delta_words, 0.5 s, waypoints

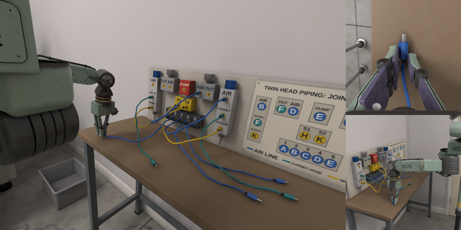R -301 324 707, -11 99 6, 54 0 84, 13. Base. Camera 353, 2 29 96, 100 -8 0

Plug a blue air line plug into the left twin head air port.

R right 42 up 113 away 45 cw 35 close 13 B500500500
